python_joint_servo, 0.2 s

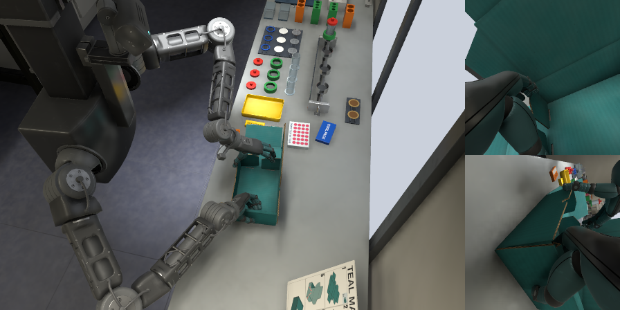R joints 45 52 -71 117 47 -38 -37, 498 -93 39, 59 -2 -81, -1 100 -3, 28, tips 14 27 123, 21 70 124, 4 70 124, -12 69 122. L joints 90 36 -113 122 34 -83 112, 484 97 79, 11 1 -99, -97 -22 -11, 96, tips 15 24 117, 21 -116 118, 4 -118 118, -12 -117 115. Torso joints 306. Base. Camera 530 -656 1178, -10 58 -81, 99 13 -2
right.servo_j([0.779, 0.909, -1.234, 2.037, 0.821, -0.670, -0.639])
right.gripper.move(0.028)
right.move_thumb(0.014, 0.027, 0.123)
right.move_index(0.021, 0.070, 0.124)
right.move_middle(0.004, 0.070, 0.124)
right.move_ring(-0.012, 0.069, 0.122)
left.servo_j([1.566, 0.621, -1.978, 2.128, 0.598, -1.444, 1.953])
left.gripper.move(0.096)
left.move_thumb(0.015, 0.024, 0.117)
left.move_index(0.021, -0.116, 0.118)
left.move_middle(0.004, -0.118, 0.118)
left.move_ring(-0.012, -0.117, 0.115)
torso.move(0.306)
base.move(0.000, 0.000, 0.000)

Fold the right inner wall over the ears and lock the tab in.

right.servo_j([0.781, 0.923, -1.240, 2.035, 0.858, -0.646, -0.664])
right.gripper.move(0.013)
right.move_thumb(0.016, 0.039, 0.120)
right.move_index(0.021, 0.064, 0.123)
right.move_middle(0.004, 0.067, 0.124)
right.move_ring(-0.012, 0.067, 0.122)
left.servo_j([1.557, 0.629, -1.976, 2.113, 0.636, -1.414, 1.936])
left.move_thumb(0.016, 0.022, 0.118)
left.move_middle(0.004, -0.108, 0.122)
